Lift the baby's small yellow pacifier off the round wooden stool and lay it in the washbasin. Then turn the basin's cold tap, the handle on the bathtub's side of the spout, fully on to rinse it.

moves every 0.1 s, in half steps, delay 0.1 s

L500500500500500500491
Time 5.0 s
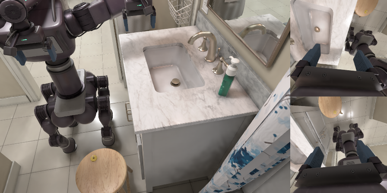C547 R403600390500600500401500483094e326569353 L492594432500600500401500483094e511578511

L497508495497500504500e504510498
L494520487493500508481e507524497
L486536476485500514500e505532502
L480554463479498521490
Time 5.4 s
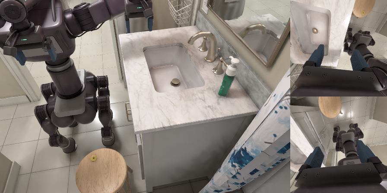C547 R403600390500600500401500483094e326569353 L491596431497600498402497483076e511580510

L474564455475498526500e503538510
L471566454474500528491e505548506
L468566453474502528500e504544505
L467568454474504528490
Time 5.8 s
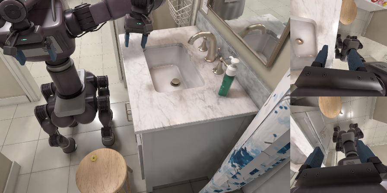C547 R403600390500600500401500483094e326569353 L485610421477595479405474485057e512589512

L464566453475504530500
L462564454475504530500
L459562456476506529500
L457562457476508529500
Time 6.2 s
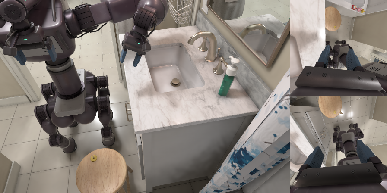C547 R403600390500600500401500483094e326569353 L478622412459585465411455493047e513595512

L454560456476510529500
L450560456476512529500e515522466
L443558456476514529500
L437556457477514527500
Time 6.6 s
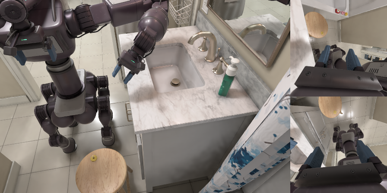C547 R403600390500600500401500483094e326569353 L466637401437564456425435511047e515601507

L437550462480516523500e520522435
L440544467485516519500e520520435
Re502502499 L441538471487516515500e515528435
L443534474489516510500
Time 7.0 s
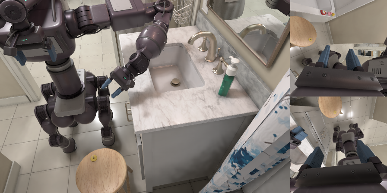C547 R403600390500600500401500483094e326570353 L453647393423547456439426528047e520606494

L445530478495516504500
L446528480498516501500
L446528480501514497500e504528431
L448528481506514490500e503526428
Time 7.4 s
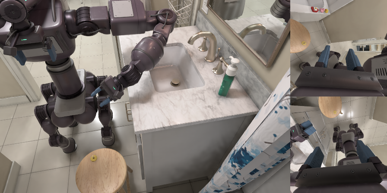C547 R403600390500600500401500483094e326570353 L441653389417543464445425537047e522612480

L450526484511514486500e501518424
L453526485515512480500e499518425
L458526487516510474500e494520423
L464524491518510469500
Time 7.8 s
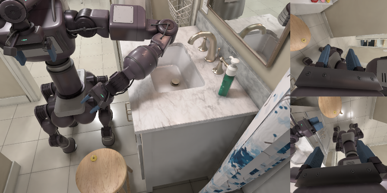C547 R403600390500600500401500483094e326570353 L430659385420555476440429536047e522617464

L470522492520508468500
L477518493516504470500
L485512496511502477500
L490506498506502484500
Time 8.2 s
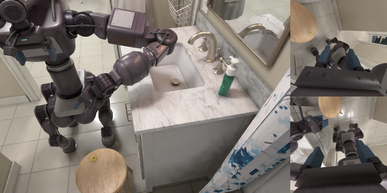C547 R403600390500600500401500483094e326570353 L424664384433574488427439531047e520621448

hold
L500502500
hold
hold
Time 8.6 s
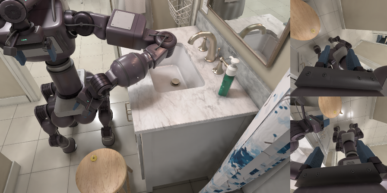C547 R403600390500600500401500483094e326570353 L424665383437577489424443531047e519622444

L491516500501500497500
L484534499502502490500
L479548499506504479500
L479550499510506471500
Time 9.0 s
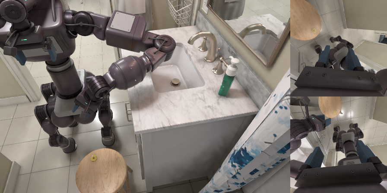C547 R403600390500600500401500483094e326570353 L421669383441580491422446531047e518625442

L482542500509506464500
L491532500507504463500
L496524500506504462500
L498520501506504462500
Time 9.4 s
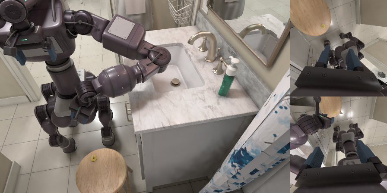C547 R403600390500600500401500483094e326570353 L419678383463593498412465531047e511633430

L499516498504504462500
L500516500500506462500
L500514500495508462500
L500514500493508463500
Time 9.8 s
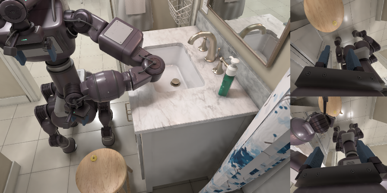C547 R403600390500600500401500483094e326570353 L418682383490600500407491535047e504635418

L501514497491508464500
L500516496488510466500e464506458
L498518496484512468500e465506459
L498518496482512468500e465506464
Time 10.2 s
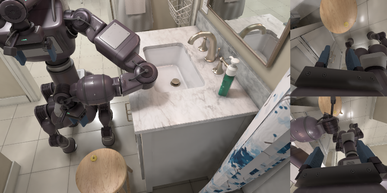C547 R403600390500600500401500483094e326570353 L418685382516598492410518540047e496637408

L497522495482514471500e465492459
L497526493481516474500e465474450
L497532493479520475500e464478453
L497540493478522477500e465500468
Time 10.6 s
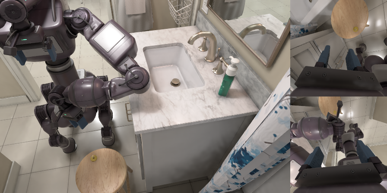C547 R403600390500600500401500483094e326570353 L418690381534591475422542545047e489636399

L495548494479524484500e471518485
L492558493481528489500e478524495
L490566494485532496500e487522502
L490572494492534502500e496518506
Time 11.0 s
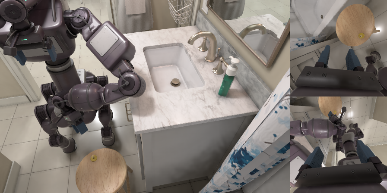C547 R403600390500600500401500483094e326570353 L416701379537581455436558551047e483638395

L491566495501536506500e511514517
L492558497508534512500e519508522
L493550499513532514500
L494546501520530515500
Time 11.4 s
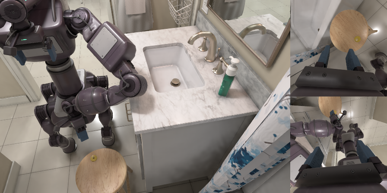C547 R403600390500600500401500483094e326570353 L414715379520584449448553567047e484641397

L496542500522528514500
L496544502524526513500
L496550502526526512500
L497556499529524508500
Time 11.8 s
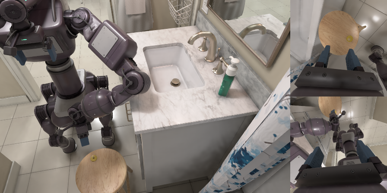C547 R403600390500600500401500483094e326570353 L413725379502592461459536584047e487639399

L498566501531522505500e479496479
L500576500532520502500e465504473
L502588499532516498500e449516469
L504592498532512493500
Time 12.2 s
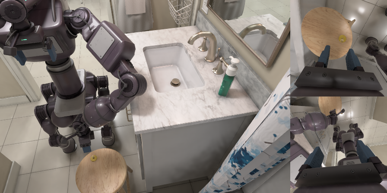C547 R403600390500600500401500483094e326570353 L413738379495598480471518594047e483638396

L501576497525508492500
L502550499516504492500
L503524501
L500508500
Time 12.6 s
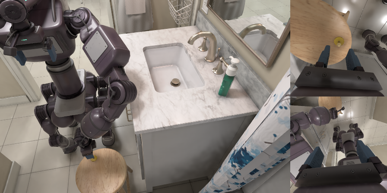C547 R403600390500600500401500483094e326570353 L413754379500600500478500598047e472644391

hold
hold
hold
Le486484485
Le472472469
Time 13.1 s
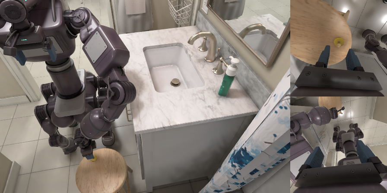C547 R403600390500600500401500483094e326570353 L413755379500600500478500598047e471645391

Le466468466
Le465472468
Le466474472
hold
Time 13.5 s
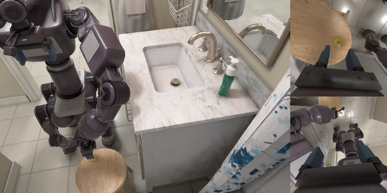C547 R403600390500600500401500483094e326570353 L413755379500600499478501598047e465639384

hold
hold
hold
hold
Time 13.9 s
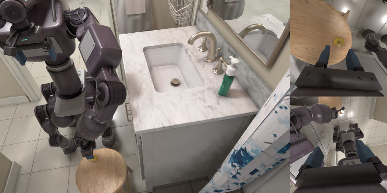C547 R403600390500600500401500483094e326570353 L413755379500600500478500598047e462637382

L500516500
L501534502500500500491
L502554504
L503562501500500500487e491556527
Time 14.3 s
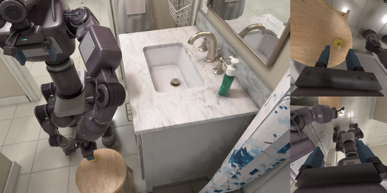C547 R403600390500600500401500483094e326570353 L413758379500600500478500598047e461640383

L501552502e495552527
L500534500
L501518497
L500506500
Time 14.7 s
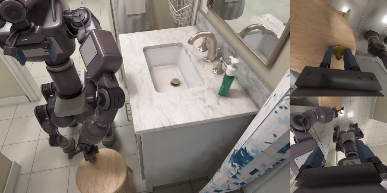C547 R403600390500600500401500483094e326570353 L414770379500600500478500598034e459649388

hold
L498500501500500500478
L500500500
L500500500
hold
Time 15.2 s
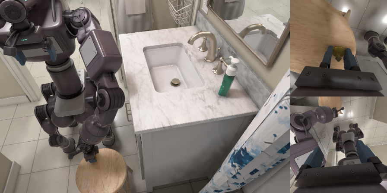C547 R403600390500600500401500483094e326570353 L414770379500600500478500598034e459650388

hold
hold
L500498500
L500488500
L502474499
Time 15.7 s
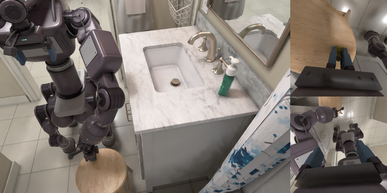C547 R403600390500600500401500483094e326570353 L414770379500600500478500598015e459650388

L506450499
L513430500
L520422499e540434485
L525428501e537436489
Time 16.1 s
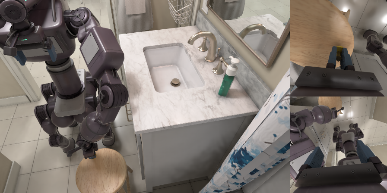C547 R403600390500600500401500483094e326570353 L415760379500600499478501598015e465642386

L522446500
L516468501
L507486501
hold
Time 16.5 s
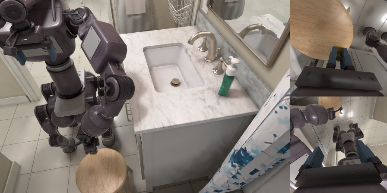C547 R403600390500600500401500483094e326570353 L419748379500600500478500598015e471632385

hold
hold
L506482499501496502496
L514462497501492502500
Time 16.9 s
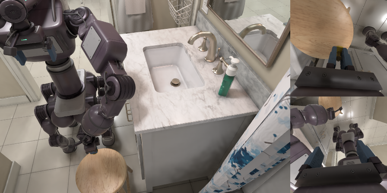C547 R403600390500600500401500483094e326570353 L420747379500600500478500598015e472631385

L525434497499484503500
L533414500498478505500e560430518
L539400499498474505500
L540398500500472504500
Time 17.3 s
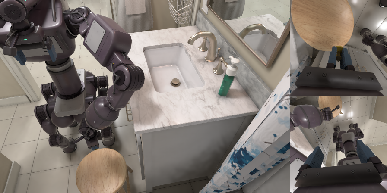C547 R403600390500600500401500483094e326570353 L426732378497600498465500594015e481621387

L543398501500470504500
L546400502501470506500e562418550
L546402504501468506500e558418556
L547402506501466506500e556422566
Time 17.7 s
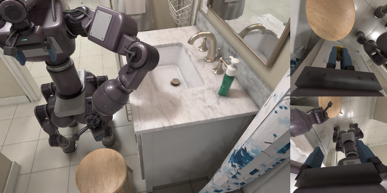C547 R403600390500600500401500483094e326570353 L435710379494600497446499584015e495604396

L550402507501466506500e555428578
L551402509501466506500e553430586
L552404510502466508500e548436595
L555408513502464508500e543448603
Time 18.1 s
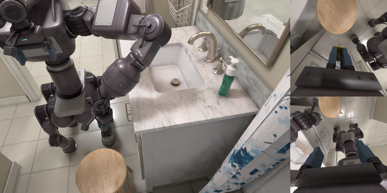C547 R403600390500600500401500483094e326570353 L446689381490599496427496568015e507588412

L561410515502464508500e539454612
L563414520503464507500
L567418523503464507500
L569422529503464507500
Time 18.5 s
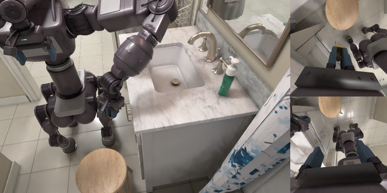C547 R403600390500600500401500483094e326570353 L457672384486599494413491549015e516578436

L577430536503464507500
L582438540505464506500
L586454549505464506500
L587468556505464506500e490520622
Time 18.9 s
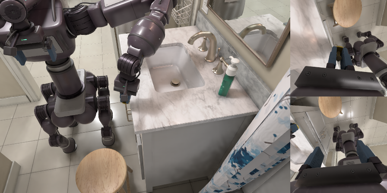C547 R403600390500600500401500483094e326570353 L475655392482598492403484521015e519577465

L588486562506466504500e484524610
L587500565508466503500e480520596
L587510569507466501500e476514587
L586516572508466498500e474510579
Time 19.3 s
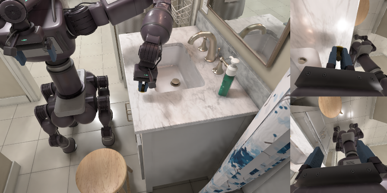C547 R403600390500600500401500483094e326570353 L494652405481598492402480494015e516581489

L583520575509468496500e473506569
L579524575510470493500e473504560
L573532578509470491500e473486549
L569538582510470488500e475468535
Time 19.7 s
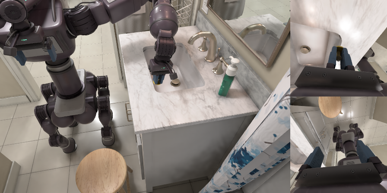C547 R403600390500600500401500483094e326570353 L511657421486599494406484471015e510583504

L559546585510472484500e477452518
L547556584509474482500e481440498
L532566580506478486500e490442480
L519574575505484491500e500456469
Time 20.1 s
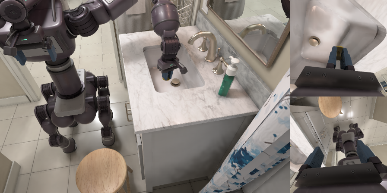C547 R403600390500600500401500483094e326570353 L523668439497600498413497451015e505573509

L512582570502492495500e514468451
L508590563e526486439
L506594548e537508424
L504592536e541520411
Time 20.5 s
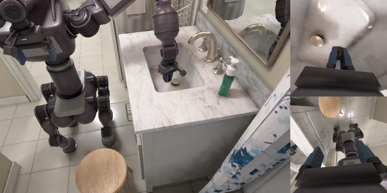C547 R403600390500600500401500483094e326570353 L525684452500600500416500446015e508566499

L502572521e535524421
L501550511
L501534502
L500526500
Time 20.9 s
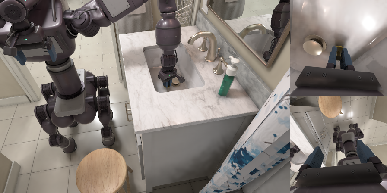C547 R403600390500600500401500483094e326570353 L526701458500600500416500446015e515571483

L500516500
hold
hold
hold
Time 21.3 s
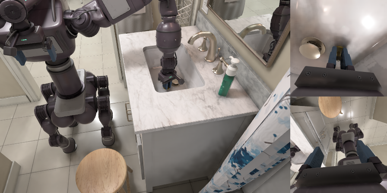C547 R403600390500600500401500483094e326570353 L526704458500600500416500446015e516574480

L500502500
L500504500500500500516
hold
hold
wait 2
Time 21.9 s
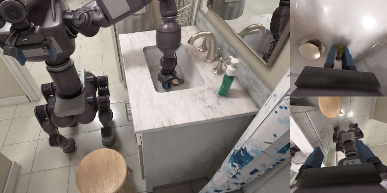C547 R403600390500600500401500483094e326570353 L525704458500600500416500446028e517574480

hold
L502498499
L501486497
L505466496
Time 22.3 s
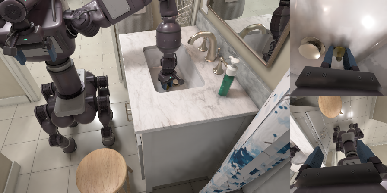C547 R403600390500600500401500483094e326570353 L526704458500600500416500446031e517574480

L515438490502500499500
L528418480501502497500
L541416469503506492500
L551422462504510489512
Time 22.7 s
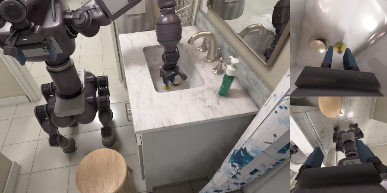C547 R403600390500600500401500483094e326570353 L528694456501600500416501446031e512567488

L560426455505514487500
L565428455505514487500
L568428456506514484500
L568430458506516484500
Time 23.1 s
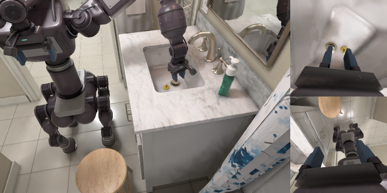C547 R403600390500600500401500483094e326570353 L541676446510599503411510455042e508562493

L568432458506516484500e501502502
L571432459507516483500e504506498
L575432466506516481500
L579434475506514484500
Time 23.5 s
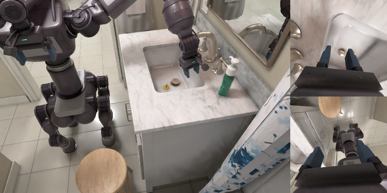C547 R403600390500600500401500483094e326570353 L554662438521598505409521465043e508562493

L585436488506514484500
L589440499506514484500
L588446508505514487500
L584452513504512489500
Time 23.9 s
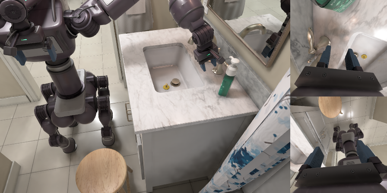C547 R403600390500600500401500483094e326570353 L574647434534594506409535477043e509563491

L564464513503506492500
L544476512
L521488506
L505498502499502498500
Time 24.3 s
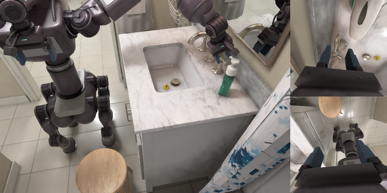C547 R403600390500600500401500483094e326570353 L588639437539592506410540483043e510564489

hold
L500500500
L503502501
L504512500503498501500
